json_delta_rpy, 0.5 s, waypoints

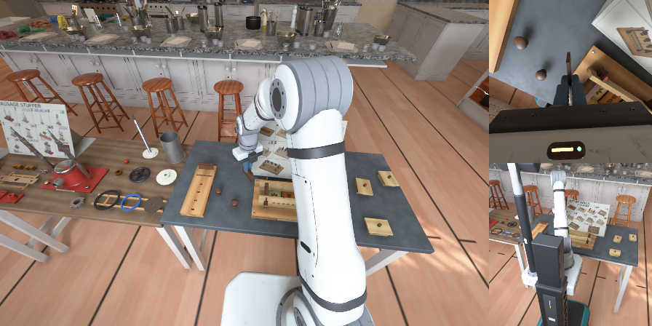R 549 189 958, 1 0 -100, 59 -81 0, 5. Base. Camera 4 157 1563, 69 6 -72, 8 -100 0

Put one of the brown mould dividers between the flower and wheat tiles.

{"arm": {"position": {"x": -38.4, "y": -148.5, "z": -7.6}, "rotation": {"roll": 0.2, "pitch": 0.2, "yaw": -35.8}, "grip": 0.00}, "base": {"forward": -0.2, "left": 0.0, "turn_left": 0.0}}
